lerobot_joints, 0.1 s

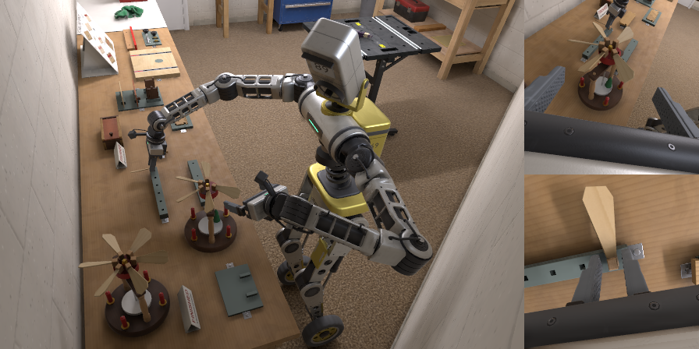R joints 83 32 -104 47 -85 60 14, 632 -314 52, 23 1 -97, 2 -100 0, 26. L joints 47 84 -31 117 133 -57 136, 404 217 337, 32 -82 -47, -93 -36 0, 110. Torso joints 467. Base. Camera 636 944 1101, -26 -70 -67, -95 31 5
{"right_j1.pos": 83.2, "right_j2.pos": 32.2, "right_j3.pos": -103.8, "right_j4.pos": 46.7, "right_j5.pos": -85.3, "right_j6.pos": 60.2, "right_j7.pos": 14.0, "right_grip.pos": 23, "left_j1.pos": 46.5, "left_j2.pos": 83.9, "left_j3.pos": -30.8, "left_j4.pos": 117.5, "left_j5.pos": 132.9, "left_j6.pos": -56.7, "left_j7.pos": 136.4, "left_grip.pos": 100, "t1.pos": 466.8, "forward.pos": 0.0, "left.pos": 0.0, "turn_left.pos": 0.0}

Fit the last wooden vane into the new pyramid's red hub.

{"right_j1.pos": 83.1, "right_j2.pos": 31.9, "right_j3.pos": -103.6, "right_j4.pos": 46.0, "right_j5.pos": -85.1, "right_j6.pos": 60.2, "right_j7.pos": 13.5, "right_grip.pos": 0, "left_j1.pos": 46.6, "left_j2.pos": 83.8, "left_j3.pos": -30.8, "left_j4.pos": 117.4, "left_j5.pos": 132.8, "left_j6.pos": -56.8, "left_j7.pos": 136.5, "left_grip.pos": 100, "t1.pos": 466.8, "forward.pos": 0.0, "left.pos": 0.0, "turn_left.pos": 0.0}
